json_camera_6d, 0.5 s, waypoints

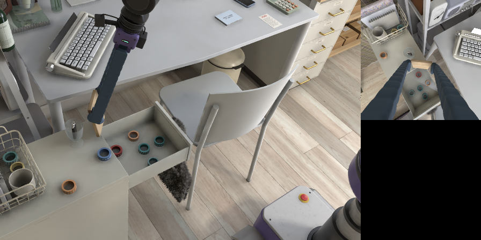R -248 -53 1142, -40 60 69, 4 -74 67, 89. Camera 918, 11 -66 -75
{"arm": {"position": [-0.248, -0.053, 1.142], "rotation": [-0.917, -0.295, -0.269, 0.043, -0.743, 0.667], "gripper": 0.089}}

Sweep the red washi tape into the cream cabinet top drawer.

{"arm": {"position": [-0.234, -0.047, 1.112], "rotation": [-0.940, -0.104, -0.325, -0.140, -0.750, 0.646], "gripper": 0.080}}
